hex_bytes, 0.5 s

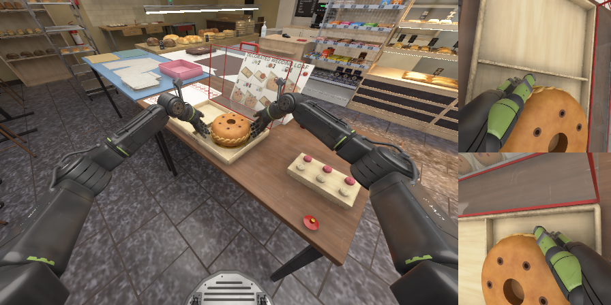R 57 368 575, -93 29 20, 35 79 49, 24, tips 56 104 74, 26 141 100, 4 146 110, -18 144 98, -40 124 85. L -52 363 571, 90 29 32, 42 -79 -46, 28, tips 55 -104 74, 27 -144 96, 3 -150 106, -15 -135 108, -40 -125 83. Base. Camera 479, 0 70 71, 100 0 0

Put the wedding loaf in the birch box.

7FD80C7CB800800800BD580080080080181B7EE7F783C7CA7FE7F47FE8008008008017F67D9800800800B298008008008008008008047F67EE7EB7A2798800800800800800800
